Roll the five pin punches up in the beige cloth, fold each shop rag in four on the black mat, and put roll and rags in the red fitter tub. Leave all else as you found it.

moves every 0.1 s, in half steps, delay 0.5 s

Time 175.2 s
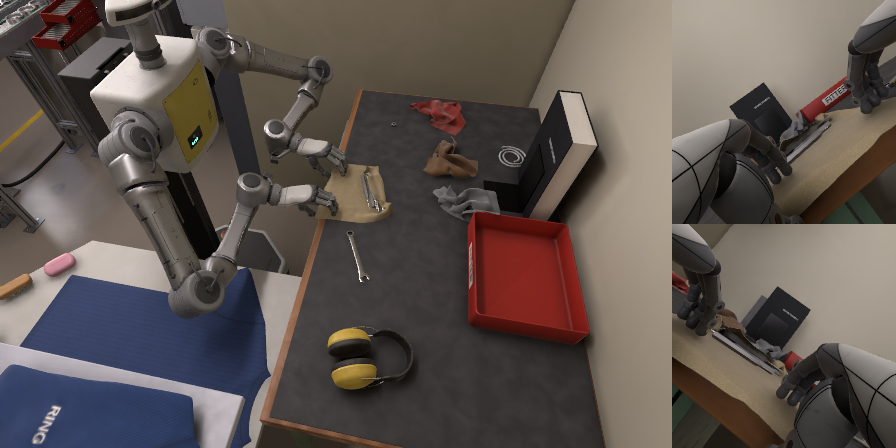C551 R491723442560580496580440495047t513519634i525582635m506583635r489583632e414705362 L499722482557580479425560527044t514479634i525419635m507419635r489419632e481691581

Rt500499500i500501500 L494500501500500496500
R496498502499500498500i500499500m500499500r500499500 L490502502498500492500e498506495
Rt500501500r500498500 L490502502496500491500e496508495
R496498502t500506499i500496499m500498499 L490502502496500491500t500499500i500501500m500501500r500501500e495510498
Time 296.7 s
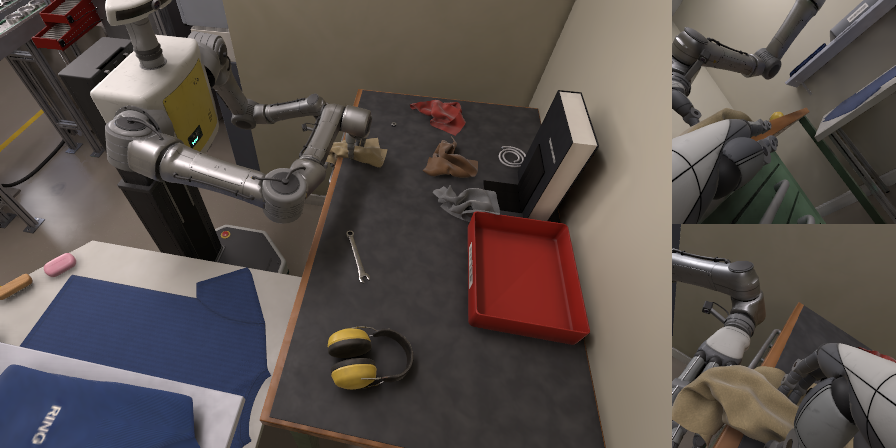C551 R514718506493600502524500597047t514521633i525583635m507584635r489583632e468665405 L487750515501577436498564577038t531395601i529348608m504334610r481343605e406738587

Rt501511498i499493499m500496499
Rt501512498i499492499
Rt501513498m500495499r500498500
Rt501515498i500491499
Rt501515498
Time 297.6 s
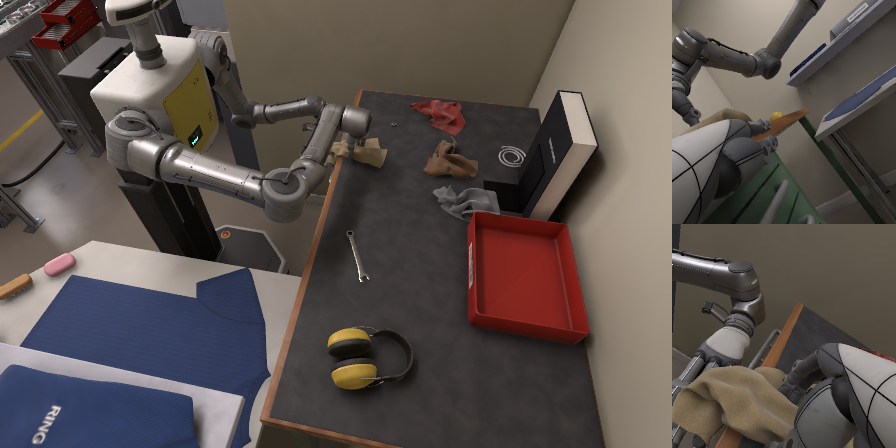C551 R514718506493600502524500597046t514520634i525583635m507583635r489583631e468665405 L487750515501577436498564577038t531395601i529348608m504334610r481343605e406738587

Rt501509499i500494500m500496500
R493502499t501510499i500493500r500498500
R488502499t501512498i500492499
R485504500t501513498m500495499
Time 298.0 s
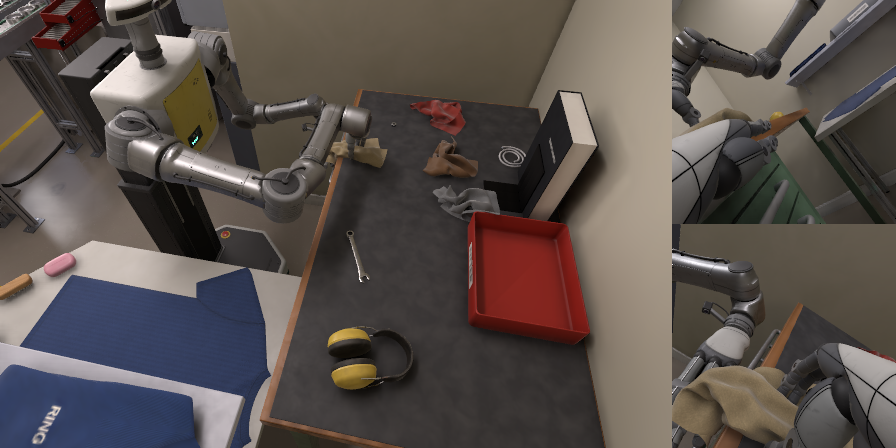C551 R514718506493600502524500597047t514520634i525583635m506583635r489583631e468665405 L487750515501577436498564577038t531395601i529348608m504334610r481343605e406738587

R483504501t501514498i499491499r500498499
R483504501t501516498i499491499r500497499
R483504501t501515498
R483504501t501509499i500495499m500497499r500499500 L499498498
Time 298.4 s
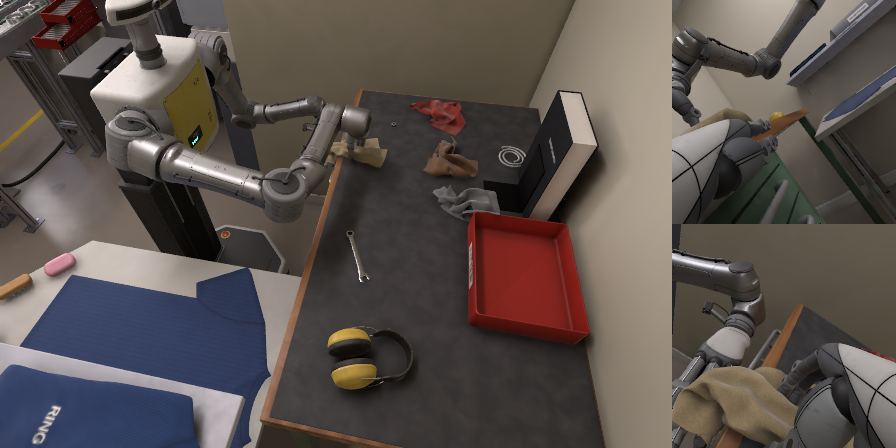C551 R513718506493600502524500597047t514520634i525582636m506583635r489583632e468665404 L487750515501577436498564577038t530395601i529348608m504334610r481343605e406738587

R483504501t501508499 L499496498
R485504500t501508499
R483504501t501510499
R483504501t501511498i499494499
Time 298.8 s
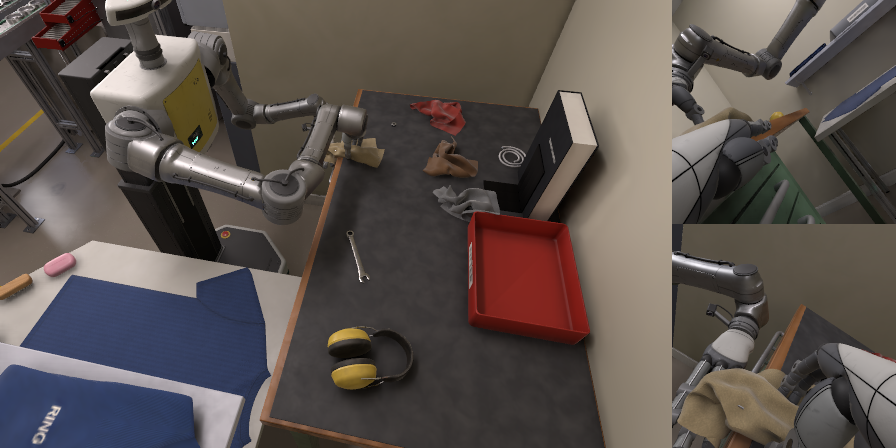C551 R510718506493600502524500597046t514520634i525582636m507583635r489582631e467666404 L487750515501577436498564577038t531395601i529348608m504334610r481343605e406738587

R483504501t501513498i499493499m500496500
R483504501t501514498i499492499
R483504501t501515498
R483504501t501516498i500491499m500495499r500498500
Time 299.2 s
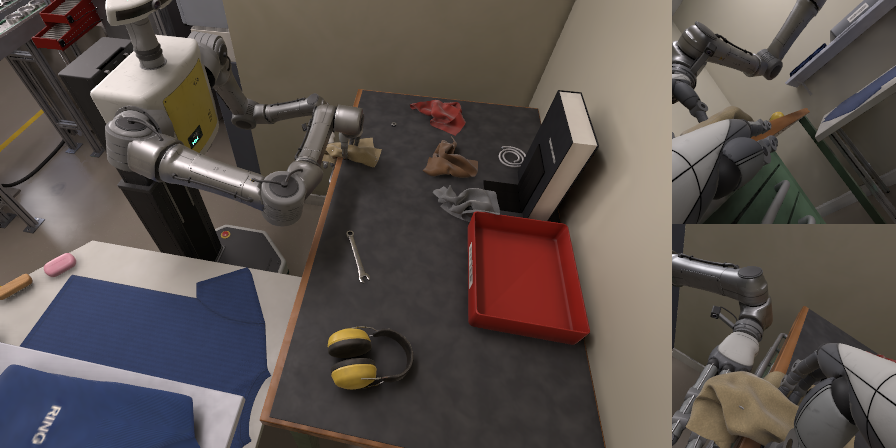C551 R508718507493600501524500597047t513519634i525582635m507582635r489582631e467666403 L487750515501577436498564577038t531395601i529348608m504334610r481343605e406738587

R483504501t501509499i500495499m500497499r500499500 L497496499
R482504499t500507499
R483504501t500507499
R485504500t500508499m500497500 L499498498
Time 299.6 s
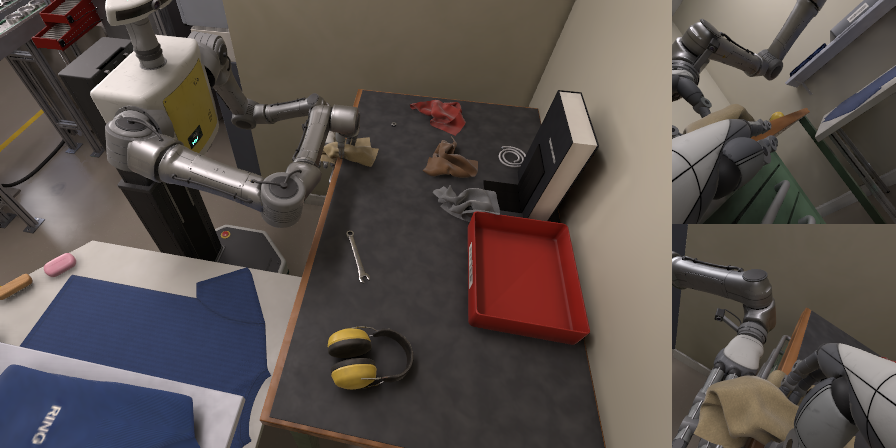C551 R505718507493600502524500597046t514520634i525581635m507582635r489582631e467667402 L487750515501577436498564577038t531395601i529348608m504334610r481343605e406738587

R487504500t501508499
R488502499t501508499 Lm500500499
R491502500t501508499
Rt500508499 Lm500499497
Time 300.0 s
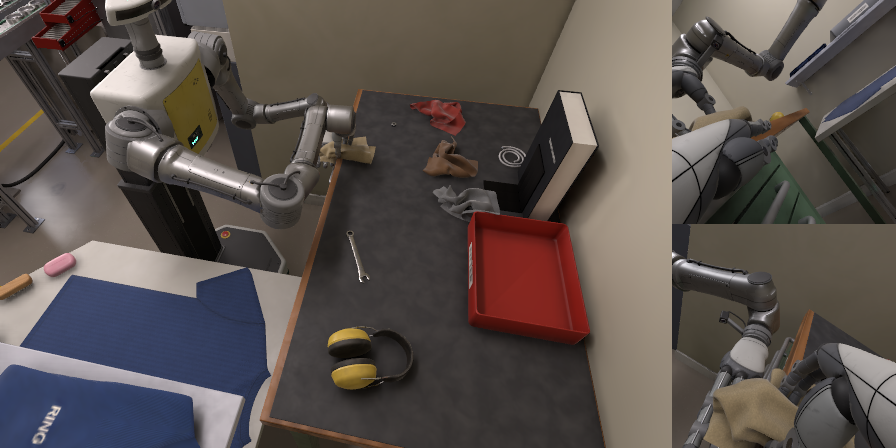C551 R502718508493600502524500597044t514520634i525580635m507582635r489582631e466667401 L487750515501577436498564577038t530395601i529348608m504334610r481344605e406738587

Rt500508499 Lm500499497
Rt500508499
Rt500508499i500496500
Rt500508499 Lm499499499
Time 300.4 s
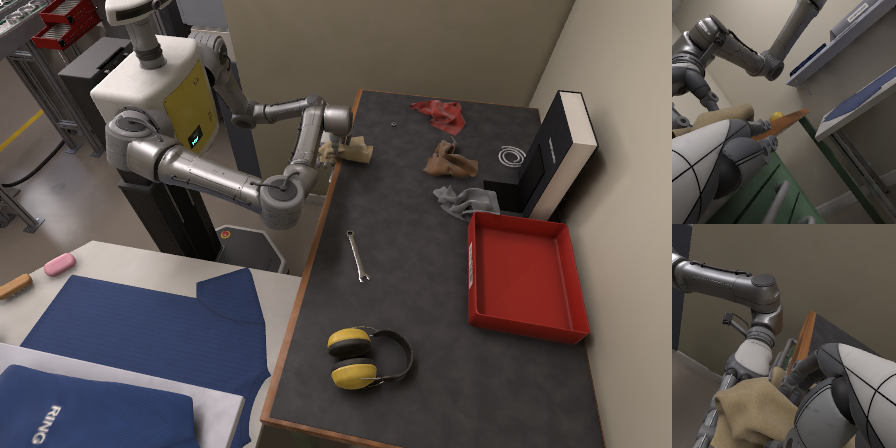C551 R500718508493600502524500597044t514521634i525580635m507582635r489582631e466667401 L487750515501577436498564577037t531395601i529348608m505335611r481344605e406738587

Rt500508499
Rt500508499 L497494499
Rt500508499 L497490499m499498498
Rt500508499 L500490500m498497498
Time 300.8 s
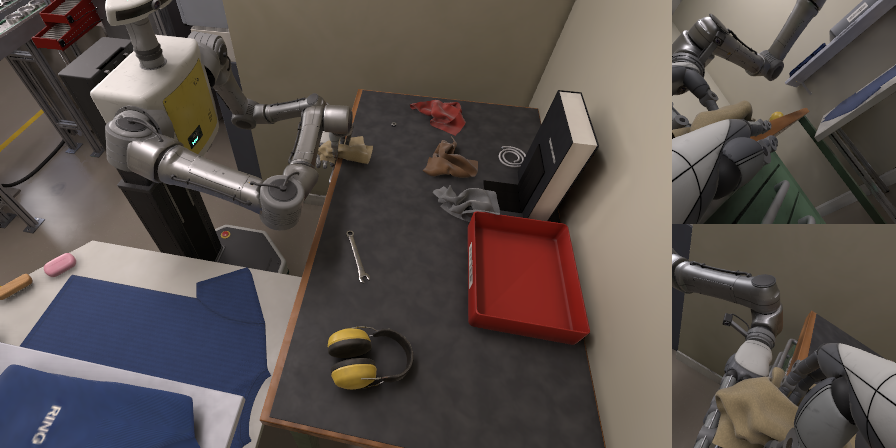C551 R500718508493600502524500597044t514521634i525580635m507582635r489582631e466667401 L487750515502577436498564577037t531395601i529348608m506336611r481344605e406738587

Rt500508499 L500492500
Rt500508499 L499492498m498497497
Rt500508499 L497490499m499498498
Rt500508499
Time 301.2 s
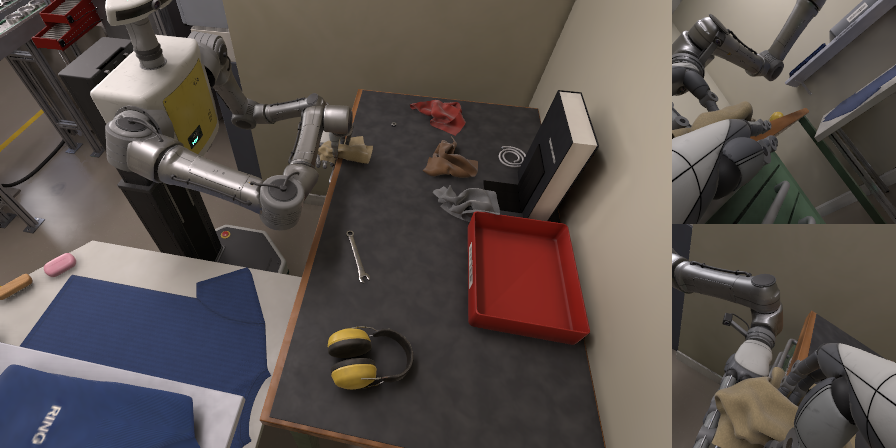C551 R500718508493600502524500597044t514521634i525580635m507582635r489582631e466667401 L487749515502577436498564577037t531395601i529348608m505336611r481344605e406738588

Rt501508499 Lm499498498
Rt500508499 Lm499498498r501499498
Rt500508499 Lm499499499
Rt500508499 Lm500499498
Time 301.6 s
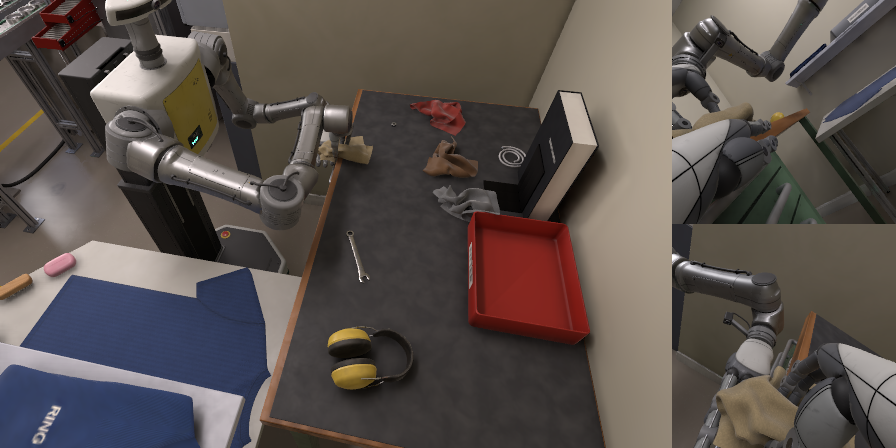C551 R500718508493600502524500597044t514521634i525580635m507582635r489581631e466667401 L487748515502577436498564577038t531395601i529348608m505334610r481344606e406738588

Rt501508499 Lr500497497
Rt501508499 Lm500499498r500496496
Rt501508499 Lm500500499
Rt501508499 Lm500500499
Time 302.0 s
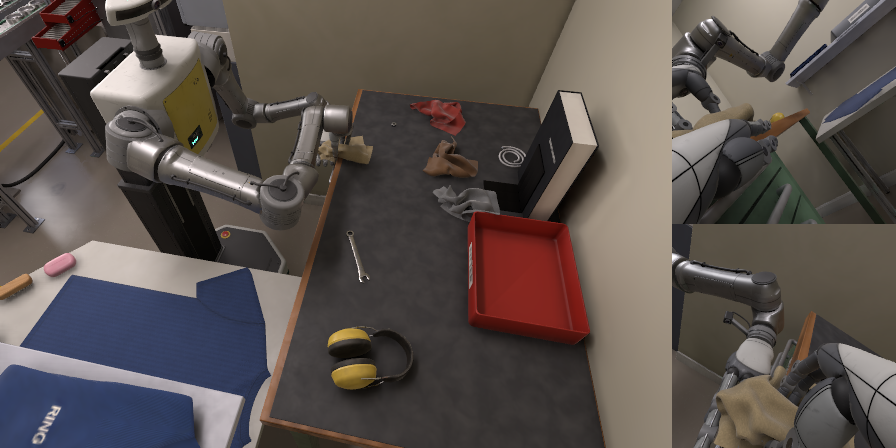C551 R500718508493600502524500597044t514521634i525580635m507582635r489581631e466667401 L487748515501577436498564577039t530395601i529348608m504333608r481346607e406738588

Rt501508499 Lm500500499
Rt501508499 Lm499500499
Rt501508499 Lm499500500
Rt501508499 Lr499500500
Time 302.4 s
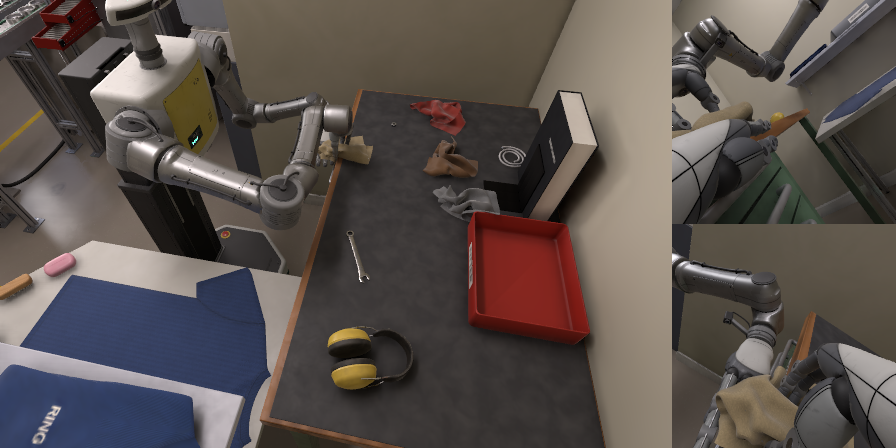C551 R500717508493600502524500597044t514521634i525581635m507582636r489581631e466667401 L487748515501577436498564577038t531395601i529347608m505334609r481343604e406738588

Rt501508499
Rt501508499 Lr499501500
Rt501508499 Lm500498498
Rt501508499
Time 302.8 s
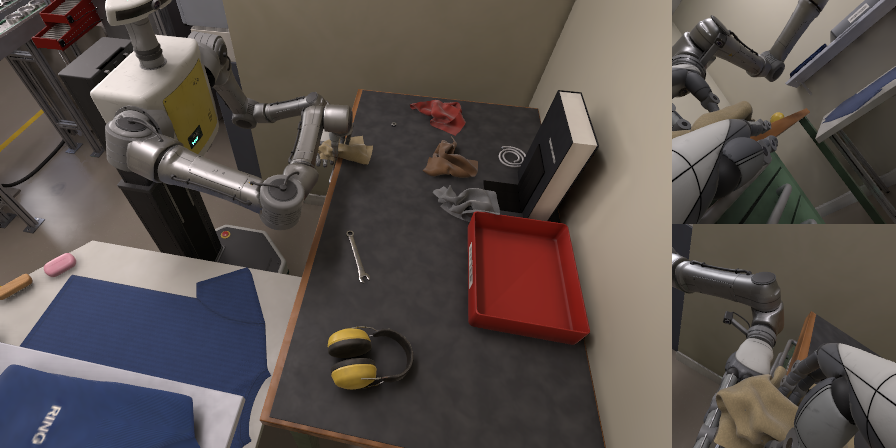C551 R500717508493600502524500597044t514521634i525581635m507582636r489581631e466667401 L487748515501577436498564577037t531395601i529347608m505337612r481342604e406738588

Rt501508499 Lm500496496
Rt501508499 Lm500496496r500498498
Rt501508499 Lr500497498
Rt501508499
Rt501508499 Lm500498498r500498498
Rt501508499 Lr500499498
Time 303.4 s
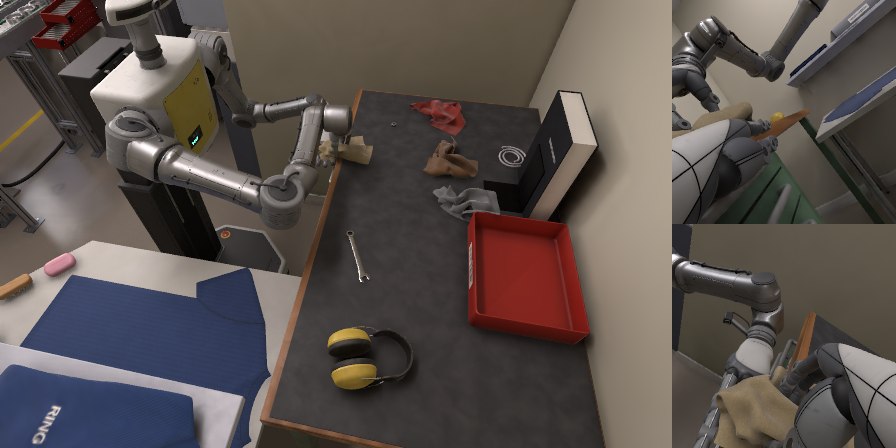C551 R500718508493600502524500597044t514521634i525581635m507582635r489581631e466667401 L487748515501577436498564577038t531395601i529347608m505334610r481345606e406738588

Rt501508499 Lm499498497r500498497
Rt501508499 Lr500498497
Rt501508499 Lr500499498
Rt501508499 Lm499499498r500499498
Rt501508499 Lm499500499r500499498
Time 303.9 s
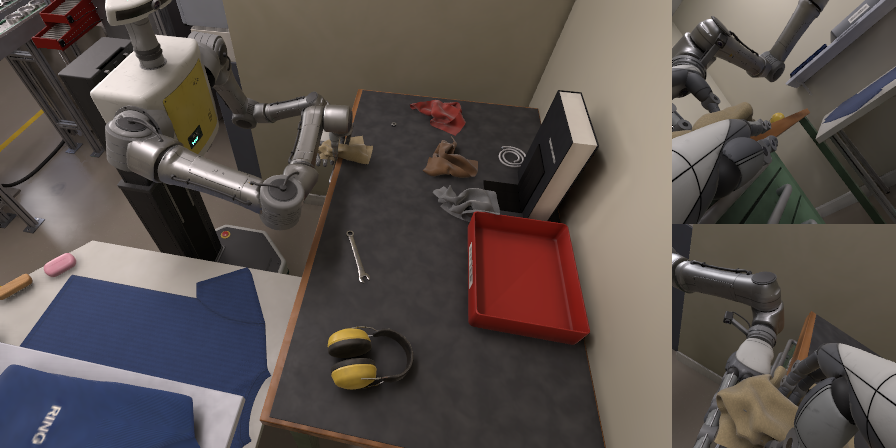C551 R500718508493600502524500597044t514521634i525581635m507582635r489581631e466667401 L487748515501577436498564577039t531395601i529347608m505332608r481343605e406738588

Rt501508499
Rt501508499 Lm500499499
Rt501508499 Lm500499499
R495506498t501508499
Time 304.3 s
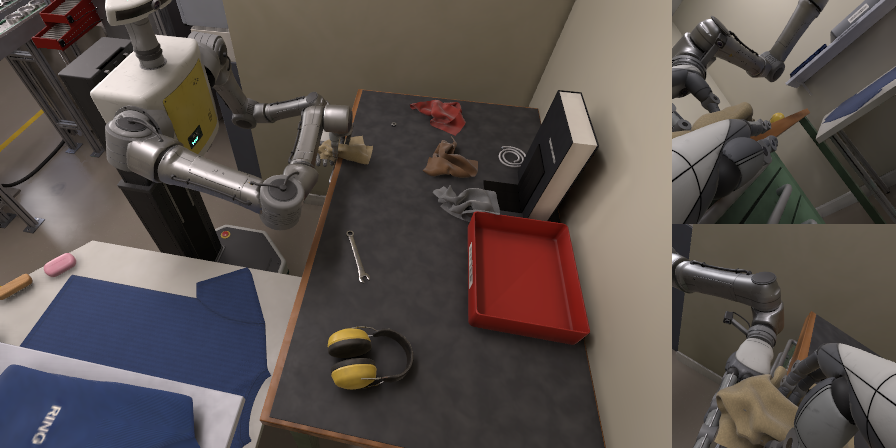C551 R500718508493600502524500597044t514521634i525581635m507582635r489581631e466667401 L487748515501577436498564577038t531395601i529347608m505333609r481345608e406738588

R493506499t501508499 L496496500m499498498
R490506498t501508499 L492496502
R487506500t501508499 L489496501
R487506500t501508499 L489496501
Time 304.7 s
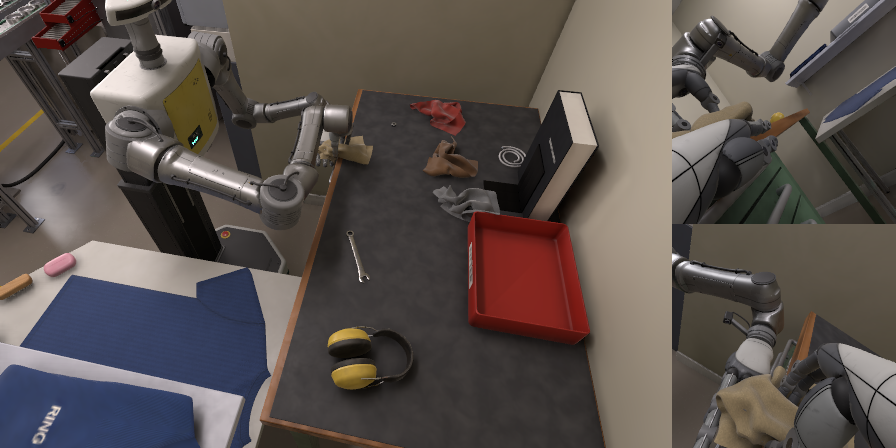C551 R500718508493600502524500597044t514521634i525581635m507582635r489581631e466667401 L487748515501577436498564577038t531395601i529347608m505335610r481346609e406738588

R487506500499500498500t501508499 L489496501m500498497
R487504500t501508499 L490496502
R487504500t501508499 L490496502m500498497
R487506500t501508499 L489496501
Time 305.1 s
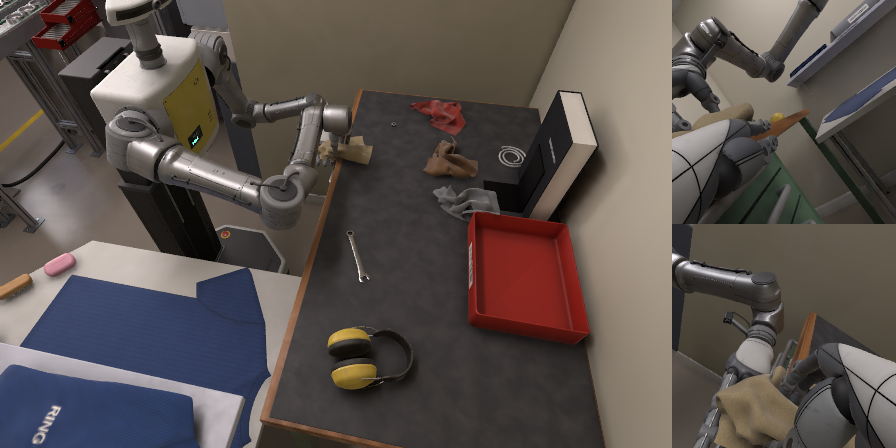C551 R500718508493600502524500597044t514521634i525581635m507581635r489581631e466668401 L486748515501577436498564577038t531395601i529347608m504334610r481346609e405738588

R487506500t501508499r500499500 L487496501
R487506500t501508499 L487494501
R487504500499500498500t501508499 L490494502
R488504499t501508499 L492496502
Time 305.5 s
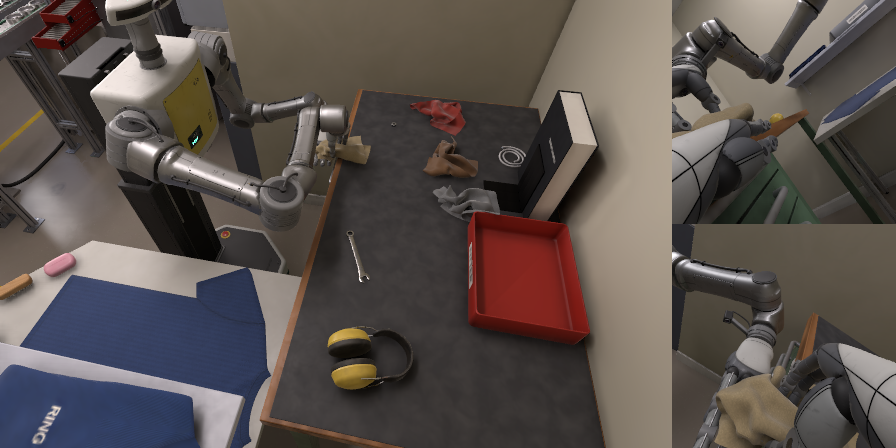C551 R498718509494600502524500597044t514521634i525581635m507582635r489581631e466668401 L484748516501577436498564577038t531395601i529347608m505334610r481346609e403738589

R490506498t501508499 L494496501
Rt501508499
R495504498t501508499
Rt501508499
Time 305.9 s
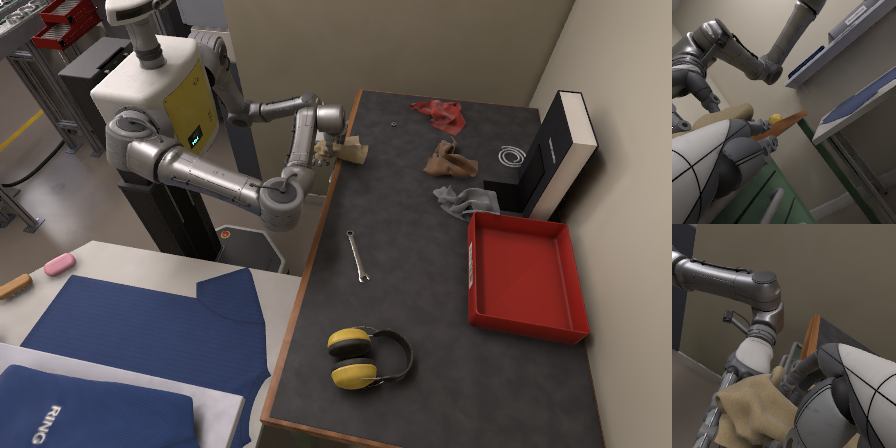C551 R496718509494600502524500597045t514520634i525581635m507582635r489581631e466669400 L482748516501577436498564577038t531395601i529347608m505335610r481346609e401738589

Rt501508499
Rt501508499
Rt501508499
Rt501508499
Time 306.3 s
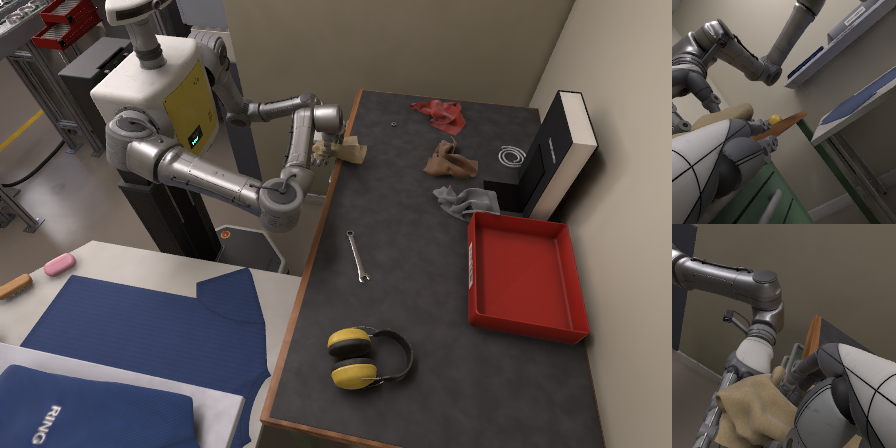C551 R495718509495600502524500597045t514520634i525581635m507582635r489581631e465669400 L481748516501577436498564577038t531395601i529347608m505335610r481346609e400738589

Rt501508499 Lm499497497
Rt501508499
Rt501508499 Lm499498497
Rt501508499
Rt501508499
Rt501508499
Rt501508499
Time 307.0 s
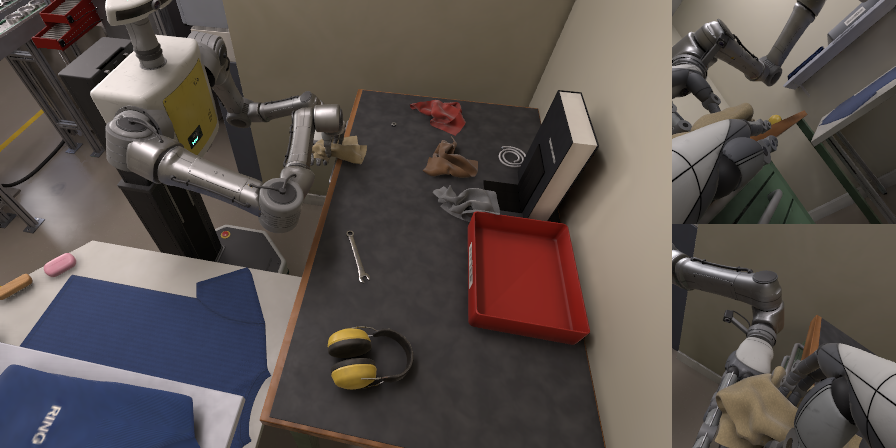C551 R495718509495600502524500597044t514521634i525581635m507582635r489581631e465669400 L481748516502577436498564577039t531395601i529347608m505333609r481347609e400738589

Rt501508499
Rt501508499
Rt501508499 Lm498497496
Rt501508499
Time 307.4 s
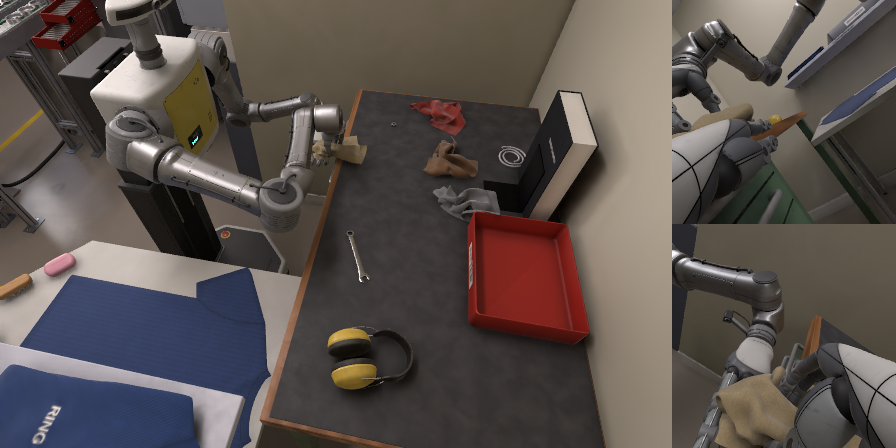C551 R495718509495600502524500597045t514521634i525581635m507582635r489581631e465669400 L481748516502577436498564577038t531395601i529347608m505335610r481347609e400738589

Rt501508499
Rt501508499
Rt501508499
Rt501508499
Rt501508499
Rt501508499
Rt501508499
Rt501508499
Rt501508499
Rt501508499 Lm499497497
Rt501508499
Rt501508499
Rt501508499 Lm499497497
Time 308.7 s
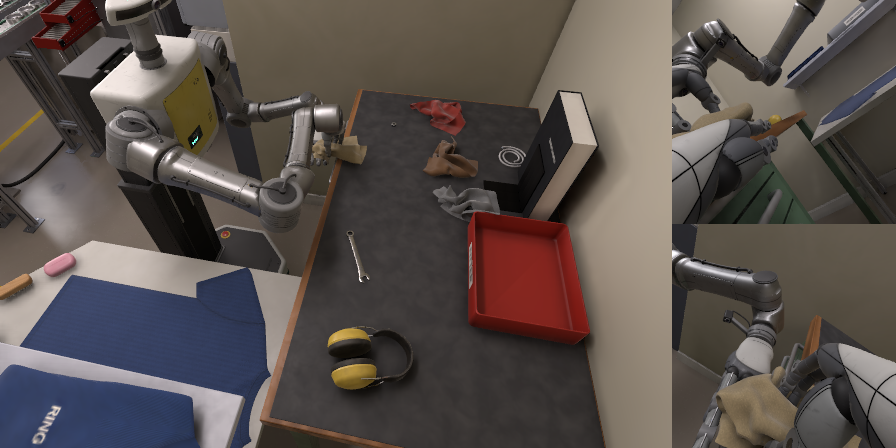C551 R495718509495600502524500597045t514521634i525581635m507582635r489581631e465669400 L481748516502577436499564577038t531395601i529347608m505335610r481347609e400738589

Rt501508499 Lm499497496
R495504498t501508499 L496496500m499497496
R493504499t500508499 L494496501m499498498
R490502498t500508499e502492499 L492496502m499499498r499496495
R488502499t500508499e501492497 L489496501m499498497
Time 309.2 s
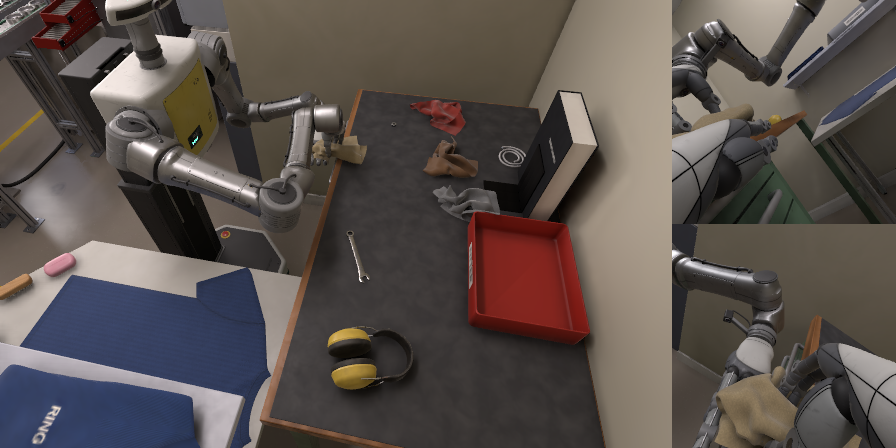C551 R495718509495600502524500597044t514521634i525581635m507582635r489581631e465669400 L481748516502577436499564577039t531395601i529347608m505333609r481347609e400738589

R487504500t500508499e500500500 L489496501m499497495r500497496
R485504500t500508499e499508503 L489494501m499498497
R487504500499498498500t500508499 L490494502r500497497
R487504500t500508499 L490494502
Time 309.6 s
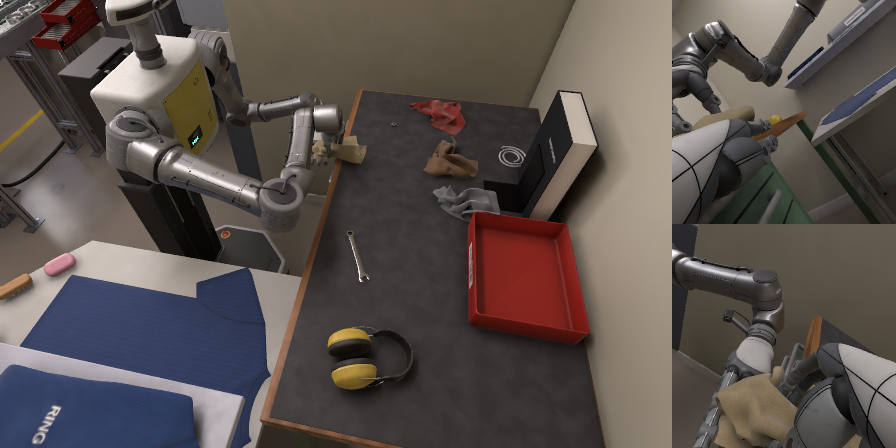C551 R494718510495600502524500597044t514521634i525581635m507581635r489581631e466668400 L481748516501577436498564577039t531395601i529347608m505333609r481347609e400738590

R487504500t500507499 L488496503
R487504500t500507499 L487496501e490502493
R487504500t500507499 L487494501r500498497
R487502500497500499500t500507499m500497499 L490494502r500497496
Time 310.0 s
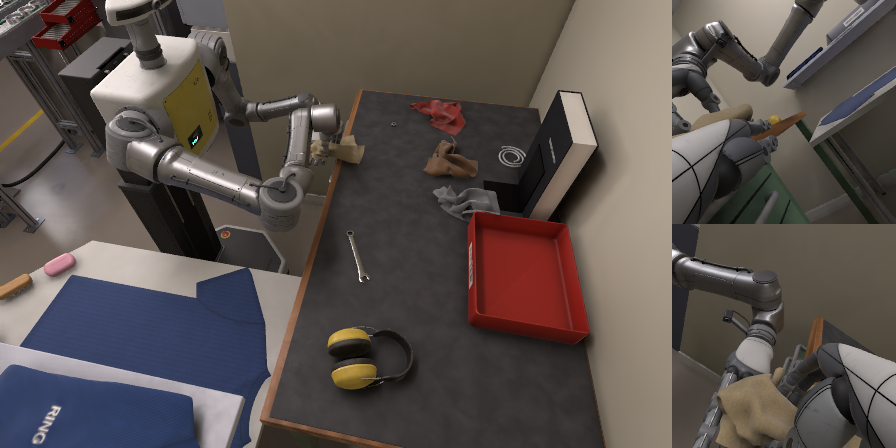C551 R492718510495600502524500597044t514521634i525580635m507582635r489581631e465668400 L479748517501577436498564577038t531395601i529347608m504334609r481346609e398738590

R487502500t500506499r500499500 L492494502m500499498r499497496
Rt500506499i499495499 L494496501r499496494
R492504497t500505499 L496496500r499497495
R494504496500500500500t500505499 Lr499497494
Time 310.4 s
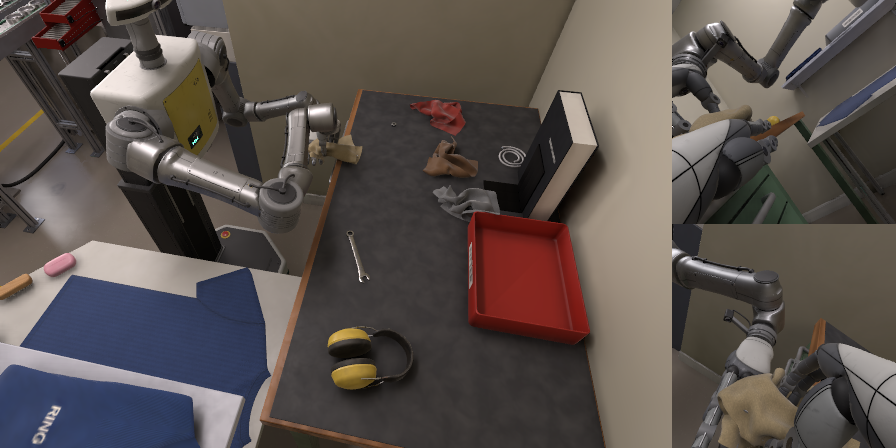C551 R490718510496600501523500597042t514523634i525580635m507581635r489581631e465669400 L476748517501577436498564577038t530395601i529347608m504334610r481344607e395738589

Rt500505499i500496500r500499500 L498494501r499497493
Rt500505499 Lr499495491
Rt500505499 Lm499498498r499494489
Rt500505500 Lr500494490
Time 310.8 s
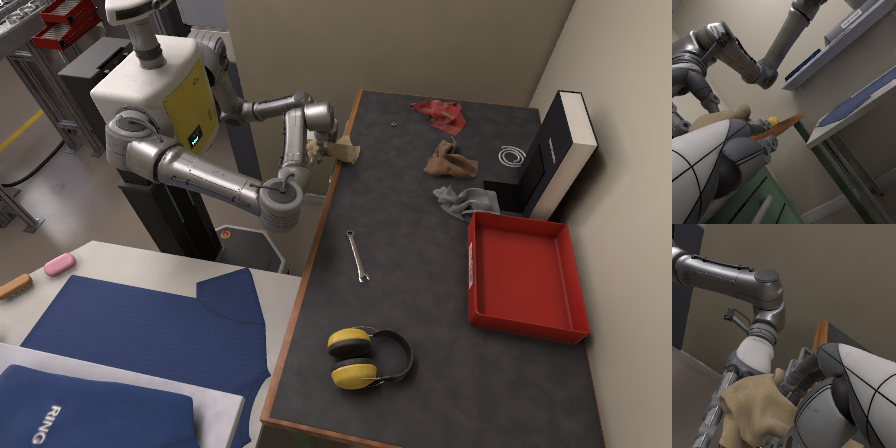C551 R489718511496600501523500597039t514524634i525579635m507580635r489580631e465669400 L475748518501577436498564577038t531395601i529347608m505335610r481344607e394738590

Rt500505500m500498500 Lr500496493
R497506497t499500500i500500501m500502500r500503500 Lm500500501r500496494
Rt498491500i500508500m500508500r500510500
Rt498485500i500513500m500513500r500514500 Lm500501502r500494494
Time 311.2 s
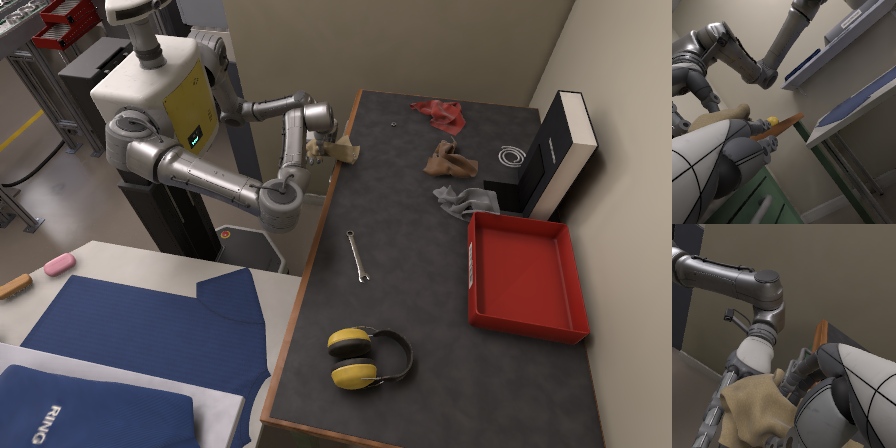C551 R489718511496600501523500597039t514524633i525580635m507580635r489579631e465669400 L475748518501577436498564577039t531395601i529347608m505333608r481345606e394738590

Rt498486500i500512499r500512500 Lr500494494
Lr500495496
Rt499497500i500502500 Lr500497498
hold
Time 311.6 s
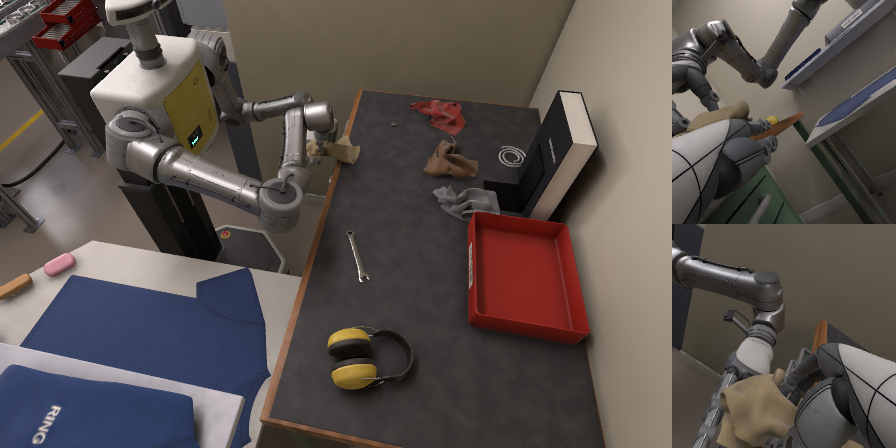C551 R489717511496600501523500597042t514523634i525581636m507581635r489580631e465669400 L475748518501577437498563577039t531395601i529347607m504333608r481347606e394738590

Lr500499499
Lr500499499
Lr500499500
hold
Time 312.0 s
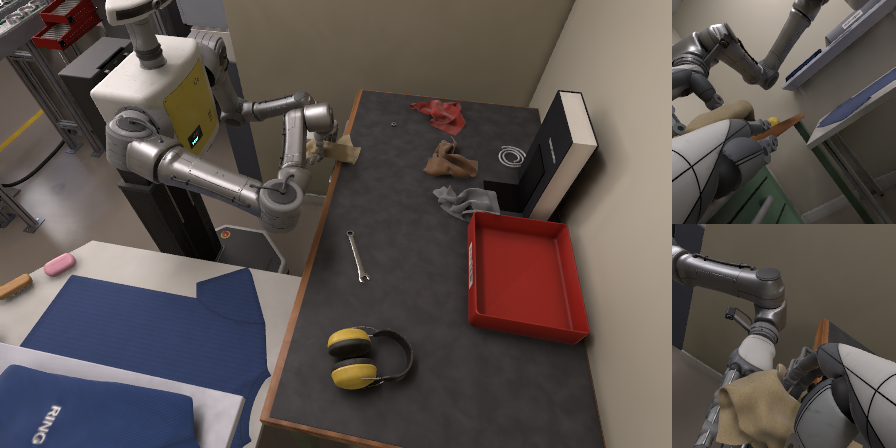C551 R488718511496600500523500597070t512508634i525594635m507593635r489594631e465669400 L475748518501577436498564577038t531395601i529347607m504334610r481341601e394738590

Lr500501501
Lm501500499r500499498
hold
Lr500497496
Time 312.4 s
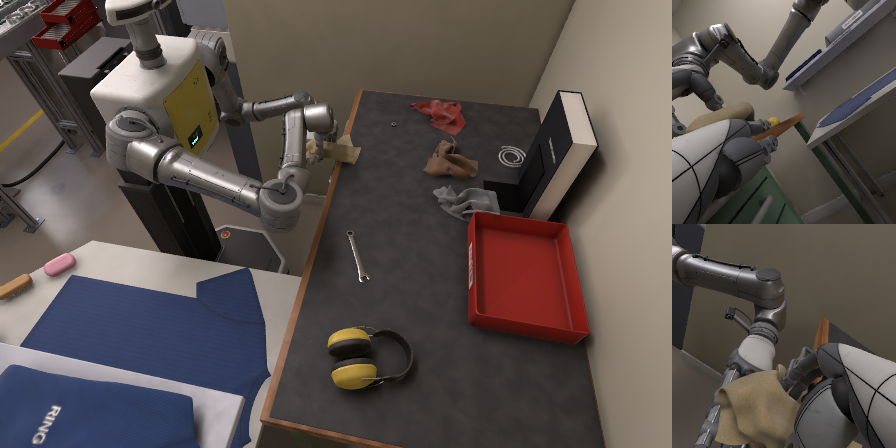C551 R488718511496600500523500597069t512508634i525594635m507593635r489594631e465669400 L475748518501577436498564577038t531395601i529347607m504334610r481341602e394738590

Lm500499498r500497495
hold
Lr499497494
Lr499497494
